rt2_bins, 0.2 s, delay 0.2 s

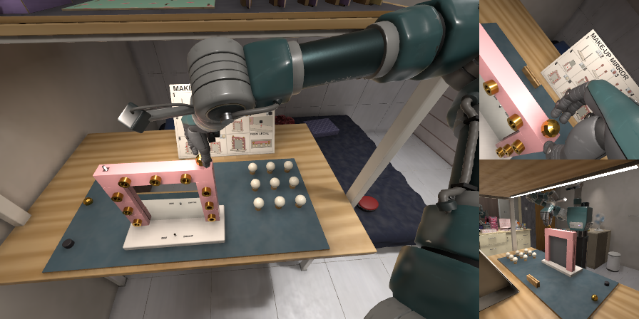R 447 -39 303, 0 0 -100, 98 18 0, 32, tips 15 23 124, 23 70 125, 6 70 126, -10 39 64, -22 39 59. Base. Head -17 45. Camera 130 -27 593, 68 -21 -71, -29 -96 0

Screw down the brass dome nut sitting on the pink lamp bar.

0 129 128 125 128 127 152 171 128 128 128 128 128 128 128 128 128 128 128 128 128 128 128 128 128 128 128 128
